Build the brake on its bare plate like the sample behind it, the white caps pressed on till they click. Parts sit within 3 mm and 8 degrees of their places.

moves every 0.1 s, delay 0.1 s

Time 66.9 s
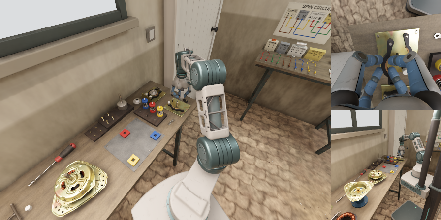C547 R525652420504600504401505490021t500479656i519500655m500519656r479500657e536567350

R500500500t499509496i497495499m496498499r515496492
Rt499509496i497495499m496498499r515496493
R501503499t499509496i497495499m496498499r514496494
R501508500t499509496i497496499m496498499r514496494
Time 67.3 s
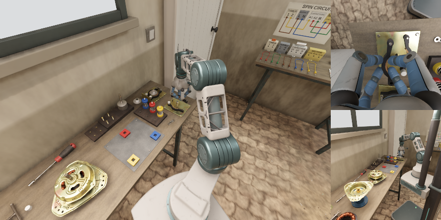C547 R525652420504600504401505487021t500479656i519500656m500519656r479500656e536566349

R501511500499501501500t499509496i497495499m496498499r515496493
R500511500t499509496i497495499m496498499r516496492
R500510500t499509496i497495499m496498499r515496492
R501509500t499509496i497495499m496498499r515496493
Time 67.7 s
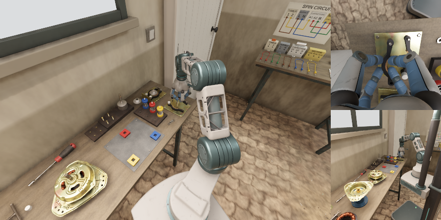C547 R525656420504600503401504488021t500479656i519500656m500519656r479500657e537568351

R500508500t499509496i497495499m496498499r514496493
R500508500t499509496i497495498m496498499r514496493
R500509500t499509496i497495498m496498499r514496493
R500510500t499509496i497495499m496498499r514496493
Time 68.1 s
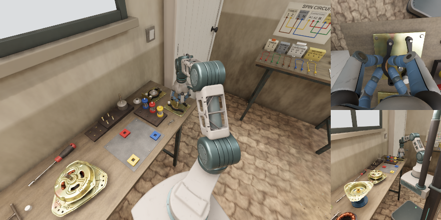C547 R525660420503600503401504488021t500479656i519500656m500519655r479500657e537569352

R500509500t499509496i498495499m496498499r514496493
R500508499t499509496i498495499m496498499r515496493
R500505500t499509496i497495499m496498499r514496493
R500502500t499509496i497496499m496498499r514496493
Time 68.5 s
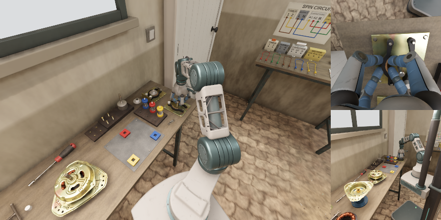C547 R525664420503600503401504488021t500479656i519500655m500519655r479500657e537570353

Rt499509496i497496499m496498499r514496493
Rt499509496i498496499m496498499r514496493
Rt499509496i498496499m496498499r514496493
Rt500504498i499498500m498499500r507498497
R499500499t500499500i500500501m500500501r499500500
Rt500498500i502500500m500502500r498500500
R500499499t500497500i505500500m500505500r496500500
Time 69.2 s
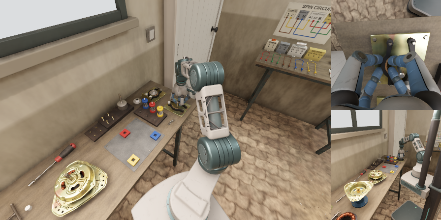C547 R525664419503600503401504488023t500477657i518500656m500519656r477500657e537570353

R500498500t500492500i512500501m500511501r492500500
R500497500t500491500i514500502m500514502r491500500
R500494500i512500501m500513501
R500490500i505500501m500505501r497500500
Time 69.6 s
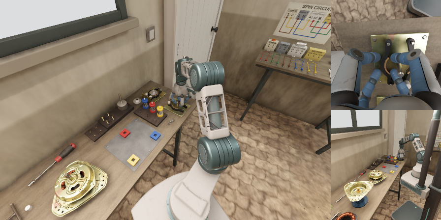C547 R525663419503600503401504488043t500468657i530500657m500530657r469500657e537570352

R498482498t500500501
R494471495500499500500i499500500m500498500
R487463487500497500500i499500500m500499500e499487482
R477459478500495500500e496484476
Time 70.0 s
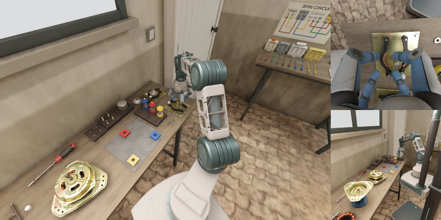C547 R523654418503600504401504487047t500467658i533500657m500533657r467500657e536567349

R469461469499494500500e493482473
R462467465499494499500e491483472
R459474462499493499500
R457479461499493500500
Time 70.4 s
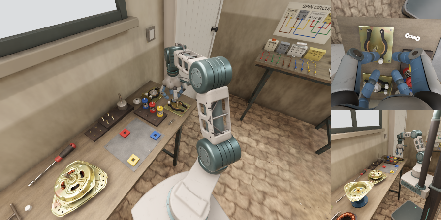C547 R510638404504600504403504478047t500468658i533500657m500533657r467500657e534559338

R455484460498492500500
R455487460498492500500
R454490460499491500500
R453492461499491501500
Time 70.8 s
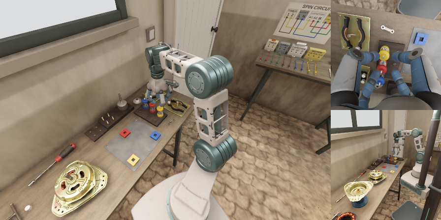C547 R491631387503600503406504467047t500468658i533500657m500533657r467500657e530554328

R453495461499491501500
R453496461499490500500
R452497461498490500500
R452498461498490500500
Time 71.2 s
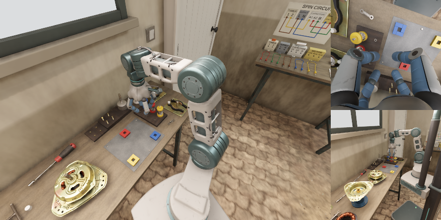C547 R470629370503600503412504453047t500468658i533500657m500533657r467500657e525552323

R453499461499489500500
R452500462499489501500
R452500461499490501500e472506499
R453500462499490501500e472508498
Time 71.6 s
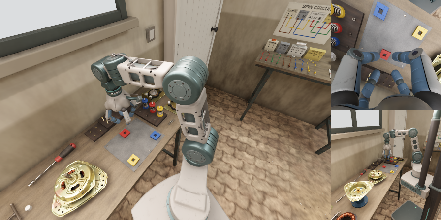C547 R452629355502600502419503442047t500468658i533500657m500533657r467500657e514553322

R454499461499489501500
R452499461499489501500
R452500460499490500500
R454500460499490500500
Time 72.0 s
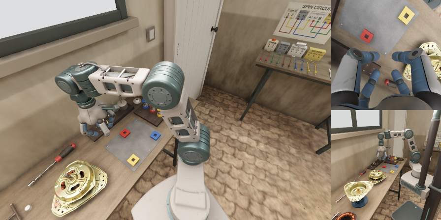C547 R429628335502600501430502428047t500468658i533500657m500533657r467500657e501555320

R454500460500490501500
R454501460500490501500
R454502459499490501500
R455504459499490501500
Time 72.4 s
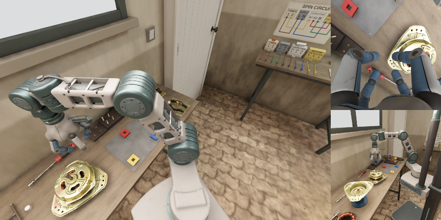C547 R409628318501600501442502419047t500468658i533500657m500533657r467500657e483559315

R456507459500491501500
R457510457500492501500e456519479
R458514457500492501500e459522478
R460518458500492501500
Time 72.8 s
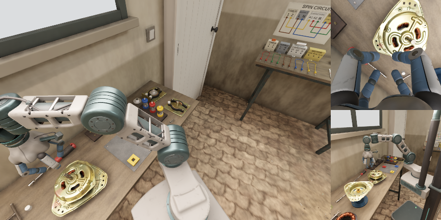C547 R391632299501600501453501412047t500468658i533500657m500533657r467500657e464566307

R463523457499492501500
R466528457499493501500
R472532462500495501500
R480535466500495501500
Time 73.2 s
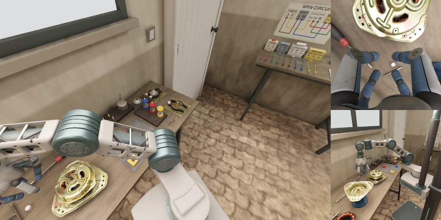C547 R377641283501600500462501407046t500468658i533500657m500533657r467500657e447576297

R489533474500496501500
R497526484
R501517492499499501500
R501507497
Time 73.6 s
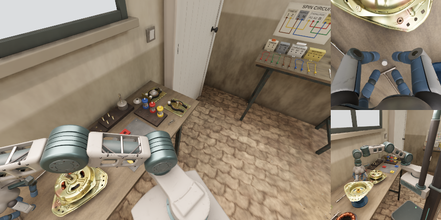C547 R371656271501600501467501405046t500468658i533500657m500533657r467500657e440583289

R501502500
hold
hold
R501502499t500488499i512500500m500511500r489500500
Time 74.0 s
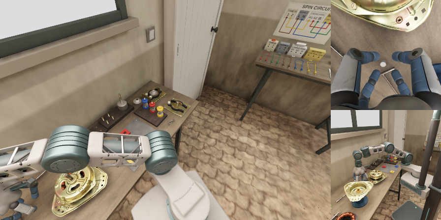C547 R371657270500600500468500405046t500468658i533500657m500533657r467500657e440583290

R503504497t500476499i524500500m500523500r477500500
R504505497t500477499i524500500m500523500r477500500
R504506497t500486500m500516500
R504510495i507500500
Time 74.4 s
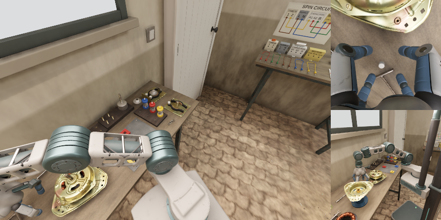C547 R372658270500600500468500405085t500447657i551500658m500551657r449500658e441583289

R505513494r497500500
R504514496
R502512498
R501509499
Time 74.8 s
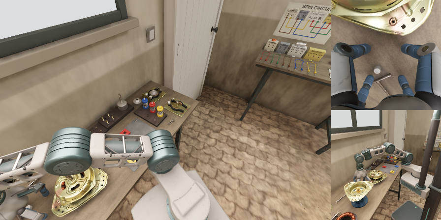C547 R374664268500600500468500405097t500442657i558500658m500558657r442500657e442584289

R501506499
R501503500
R500501500
hold
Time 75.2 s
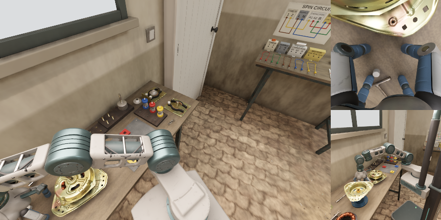C547 R374666267500600500468500405098t500442657i558500658m500558657r442500657e442585289

hold
R502500499t500506500i494500500m500494500r506500500
R504500498t500512500i488500500m500488500r512500500
R505500498t500512500i488500500m500488500r512500500
R505500498t500512500i488500500m500488500r512500500
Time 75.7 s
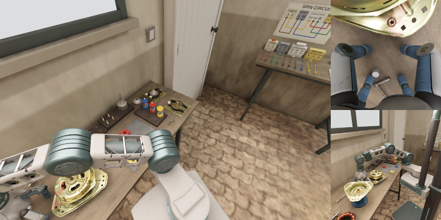C547 R375666267500600500468500405092t500445658i555500658m500556657r445500657e442585288

R505500499t500512500i488500500m500488500r512500500
R504500499t500512500i488500500m500488500r512500500
R502500499t500512500i487500500m500488500r512500500
Rt500502499i497500499m500497499r503500499
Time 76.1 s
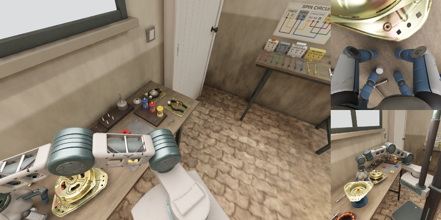C547 R377666266500600500468500405057t500463658i539500658m500539658r461500658e443584288

R500501500t500506498i491500497m500491497r509500497
R500502500t500509497i486500495m500486495r514500495
Rt500510497i486500495m500486495r514500495
Ri491500497m500491497r509500497
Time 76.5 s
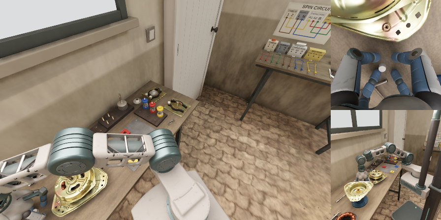C547 R377667266500600500468500405042t500470656i530500656m500530656r469500656e444584288

Rt500504499i495500499m500495499r505500499
Ri497500500r503500500
Rt500494503i507500504m500508504r492500504
Rt500492504i511500505m500510505r490500505
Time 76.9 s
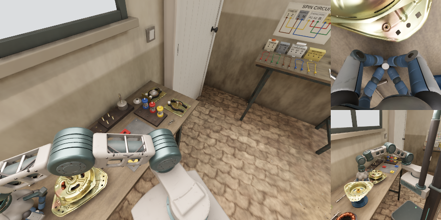C547 R377667266500600500468500405020t500479654i518500653m500518652r482500652e443584288

hold
Rt500493502i507500502m500507502r494500502
Rt500494501i505500501m500504501r496500501
Rt500494501i504500501r496500501
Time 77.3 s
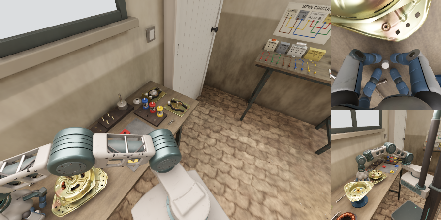C547 R377666266500600500468500405036t500473657i528500657m500528657r473500657e443584288

Ri503500501r496500501
hold
Ri503500500
Rt500498501
hold
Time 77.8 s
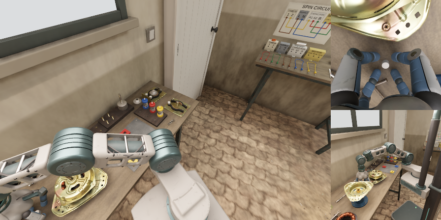C547 R377666266500600500468500405043t500468657i531500657m500530657r470500657e443584288

Rt500499501i500500501
Rt500504500i495500500m500495500r504500500
Rt500505500r505500500
Rt500506500i494500500m500495500r506500500
Rt500506500i495500500m500495500r505500500
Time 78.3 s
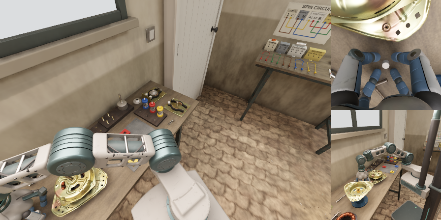C547 R377666266500600500468500405039t500470658i530500658m500528658r470500658e443584288

Rt500506500i495500500m500495500r505500500
Rt500506500i494500500m500495500r505500500
Rt500506500i495500500m500495500r505500500
Rt500506500i495500500m500495500r505500500
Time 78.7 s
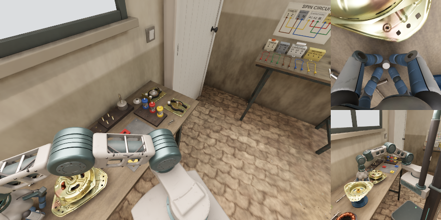C547 R377666266500600500468500405025t500477658i523500658m500521658r478500658e443584288

Rt500506500i494500500m500495500r506500500
Rt500506500i494500500m500495500r506500500
Ri494500500m500497500r506500500
Rt500505497i494500497m500494497r506500497
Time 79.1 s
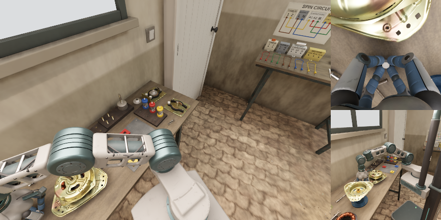C547 R377666266500600500468500405015t500483659i517500658m500517658r483500658e443583288

Rt500513492i482500489m500481489r518500489
Rt500520487i471500480m500470480r529500480
R500501500t500522487i469500478m500468478r531500478
R501497500t500521488
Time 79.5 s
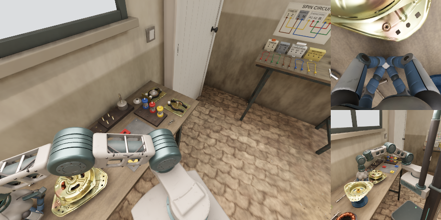C547 R377666266500600500468500405012t500485657i515500657m500515657r485500657e444584288

R501491500i470500479
R500486500
R500487500
R500493500
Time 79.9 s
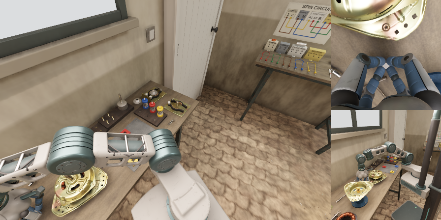C547 R377663266500600500468500405011t500485657i515500657m500515657r485500657e444582289

hold
hold
R501489502500501500500
R502476506500502500500
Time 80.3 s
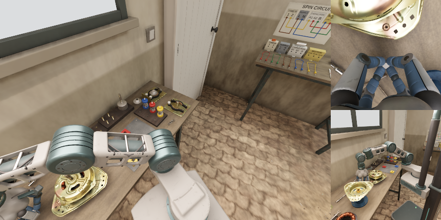C547 R377661266500600500468500405011t500485657i515500657m500515657r485500657e444581289

R505465515500503500500
R509460524500505500500
R515460534500506500500
R520462541500507500500
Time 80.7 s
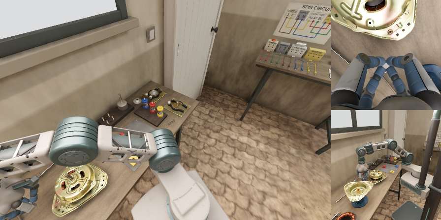C547 R379648272500600500463500407011t500485657i515500657m500515657r485500657e449575292

R524467545500507500500
R527473547500508499500
R531480547500509499500
R535485547500509499500e536487524
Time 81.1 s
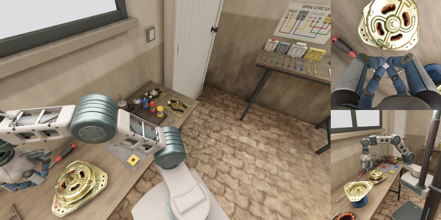C547 R389633291499600500453499412011t500485657i515500657m500515657r485500657e461566303

R538489547501509499500e538491521
R539492547501510500500e539488518
R540495545500511500500e539488518
R540497544500511499500
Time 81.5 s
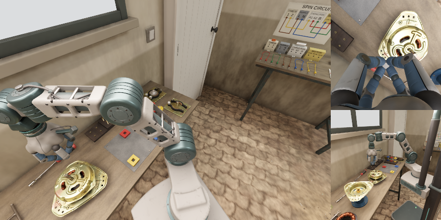C547 R403629309500600500443500418011t500485657i515500657m500515657r485500657e477561312

R542499545500511499500
R542501544500511499500
R542501543500511500500
R543502543500511500500
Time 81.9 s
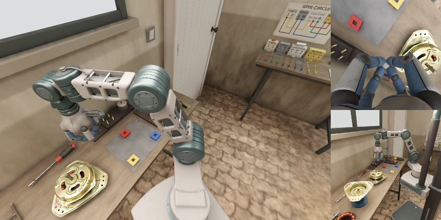C547 R422628331500600500429500430011t500485657i515500657m500515657r485500657e494557319

R544502543500511499500
R543502543500511499500t500520489i470501479m500468478r531501479
R542502543500511500500
R543502543500511500500
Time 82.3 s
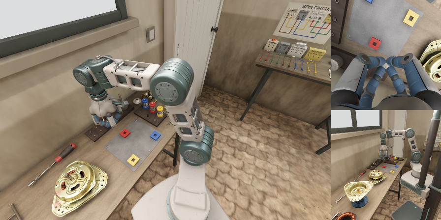C547 R439629347500600500419500441011t500485657i515500657m500515657r485500657e508554323

R543502543500511499500
R542502544501512499500
R542503544501511500500
R542504543500510500500e517505512
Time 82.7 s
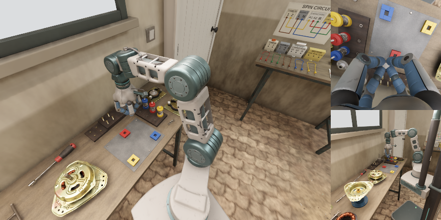C547 R459630368500600500409500458011t500485657i515500657m500515657r485500657e517554326

R542505543500510500500e515507514
R542507543501510500500
R541509543501510500500
R541511543500510499500
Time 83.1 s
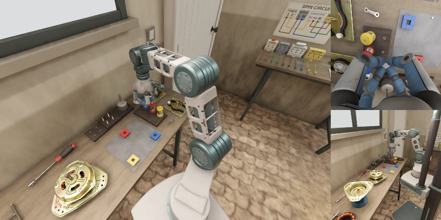C547 R475632385499600499405499470011t500485657i515500657m500515657r485500657e523556332

R541514543500509499500
R540517543501508500500t500519489i470501479m500468477r531501479
R539520542501507500500i470501479r531501479
R538523540501507500500i470501479r531501479
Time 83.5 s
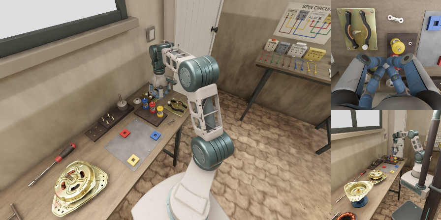C547 R495638406500600499401499485011t500485657i515500657m500515657r485500657e527561342

R533526536501506500500i470501479r531501479
R527526531501505500500i470501479r531501479e507521524
R519522522i470501479r531501479e505517518
R511518513501501499500i470501479r531501479e502512511
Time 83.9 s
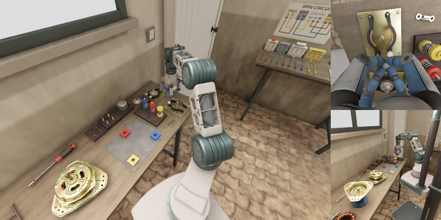C547 R510648422499600499400499494011t500485657i515500657m500515657r485500657e530569354

R504509506i470501479r531501479
Ri470501479r531501479
Ri470501479r531501479
R499500499i470501479r531501479
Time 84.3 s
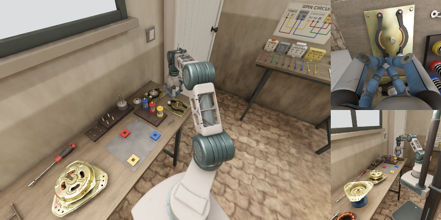C547 R513653425500600500400500495011t500485657i515500657m500515657r485500657e531572357

R499501499i470501479r531501479
R499505500i470501479r531501479
R499508500i470501479r531501479
R499510499i470501479r531501479
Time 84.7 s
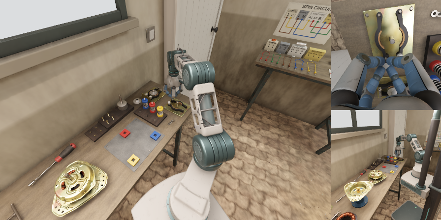C547 R513654425500600500400500495011t500485657i515500657m500515657r485500657e530572357

R500509499i470501479r531501479
R500507500i470501479r531501479
R500505500i470501479r531501478
R500505500i470501479r531501478
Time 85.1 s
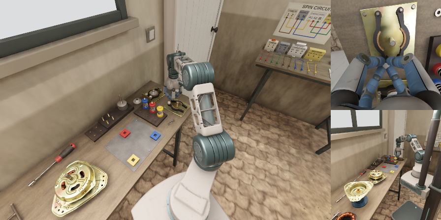C547 R512658425500600500400500495011t500485657i515500657m500515657r485500657e530573358

R500505500i470501479r531501478
R500505500i470501479r531501478
R500505500i470501479r531501478
Ri469501479r531501478
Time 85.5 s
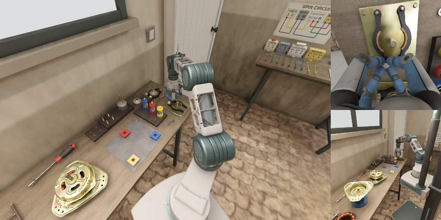C547 R512660425500600500400500495011t500485657i515500657m500515657r485500657e530574358

Ri470501479r531501479
R500502500i470501479r531501479
Ri469501479r531501479
R500501500t500515492i476501485m500475484r524501485
Rt500505498i492500496m500491496r509500496
R500499500t500499500i501500500m500501500r499500500
R500498500t500497500i503500500m500503500r497500500
R500497500t500495499i504500499m500504499r495500499
